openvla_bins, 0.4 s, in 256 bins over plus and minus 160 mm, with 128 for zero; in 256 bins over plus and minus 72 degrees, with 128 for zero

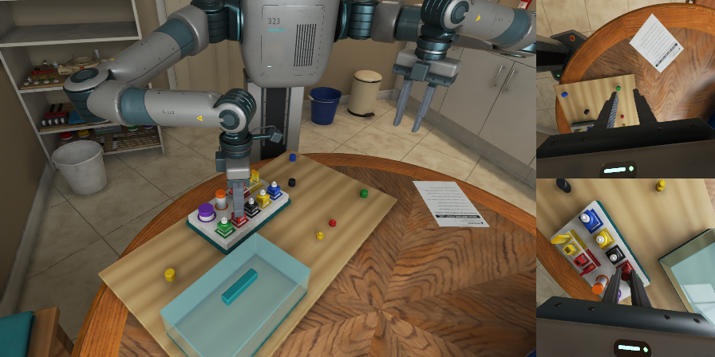R -72 72 778, -3 78 62, 13 62 -78, 20. L 349 -139 803, -3 79 61, 76 42 -50, 36. Camera 1382, 3 -79 -61

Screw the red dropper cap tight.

128 128 128 128 128 128 70 128 128 128 128 128 128 72
